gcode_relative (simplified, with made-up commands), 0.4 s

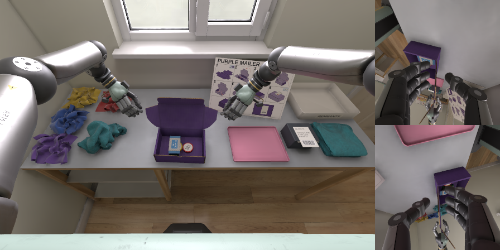R 626 -180 939, -17 57 -80, -97 4 23, 29, tips 0 -24 145, 23 23 146, 0 23 146, -23 23 147. L 644 232 938, -22 -56 -80, 97 -4 -23, 29, tips 0 24 145, 23 -23 147, 0 -23 147, -23 -23 147. Base. Head 0 52. Camera 133 0 1479, 61 0 -79, 0 -100 0

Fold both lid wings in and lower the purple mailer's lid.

T1 G91 G1 X-0.6 Y1.3 Z0.6 A0.0 B0.0 C0.0 S29.9
T2 G91 G1 X-2.2 Y0.5 Z1.0 A0.0 B0.0 C0.0 S29.7
